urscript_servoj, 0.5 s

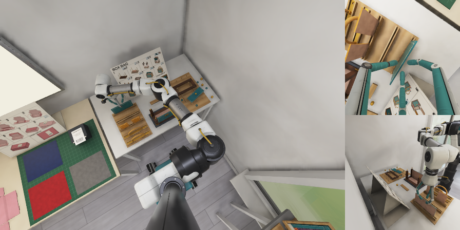R joints 82 2 -97 62 87 -81 61, 653 74 119, -3 0 -100, 100 0 -3, 32, tips 0 -22 200, 20 11 199, -19 11 200. Torso joints 455. Base. Camera 30 -31 1148, 31 -18 -93, -50 -87 0
servoj([1.4266, 0.0356, -1.6875, 1.0895, 1.5148, -1.4062, 1.0643])
rq_move(208)
set_thumb([0.000, -0.022, 0.200])
set_index([0.020, 0.011, 0.199])
set_middle([-0.019, 0.011, 0.200])
set_torso([0.455])
set_base([0.000, 0.000, 0.0000])

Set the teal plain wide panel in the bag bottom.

servoj([1.4047, 0.0234, -1.6919, 1.0601, 1.5031, -1.3937, 1.0506])
set_base([0.000, 0.000, -0.0001])
